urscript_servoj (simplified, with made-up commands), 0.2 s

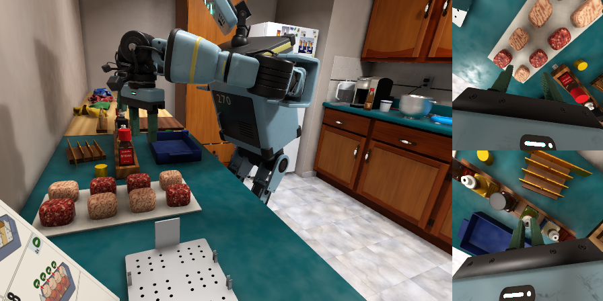R joints 111 49 -80 111 85 -87 33, 503 -206 186, 22 11 -97, 49 -87 2, 13. L joints 114 32 -84 77 91 -98 -121, 584 213 192, 0 -1 -100, 26 -97 1, 58. Torso joints 451. Base. Camera 826 826 378, -62 -72 -32, -77 63 7
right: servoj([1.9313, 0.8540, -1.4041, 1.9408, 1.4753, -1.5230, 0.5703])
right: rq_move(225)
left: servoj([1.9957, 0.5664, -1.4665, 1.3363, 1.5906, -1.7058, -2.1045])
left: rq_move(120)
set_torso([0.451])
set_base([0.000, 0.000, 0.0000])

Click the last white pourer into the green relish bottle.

right: servoj([1.9494, 0.8564, -1.4265, 1.9415, 1.4831, -1.5103, 0.5717])
right: rq_move(239)
set_base([0.000, 0.000, 0.0001])
